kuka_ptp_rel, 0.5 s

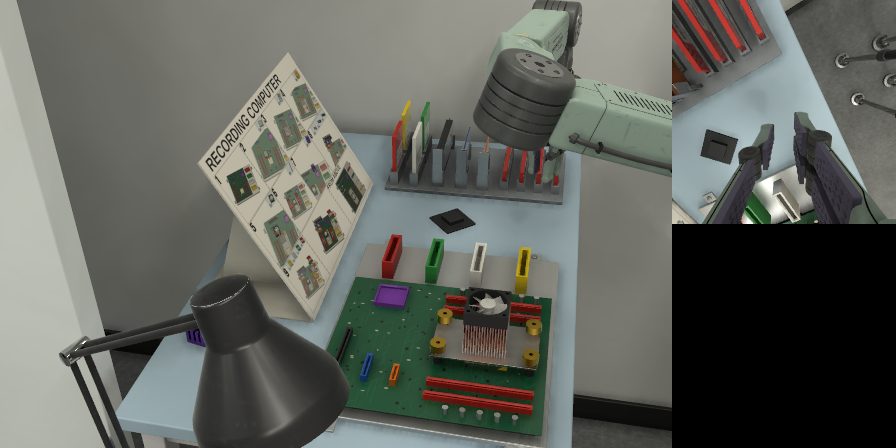R joints -26 109 85 126 71 83 20, 520 -241 121, -1 1 -100, -88 48 1, 20. Torso joints 621. Base. Camera 509 1024 809, 24 -81 -54, -97 -25 -5

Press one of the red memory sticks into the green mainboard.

PTP_REL {A1 19.60, A2 -2.95, A3 5.95, A4 -12.13, A5 3.89, A6 -0.54, A7 -25.33}
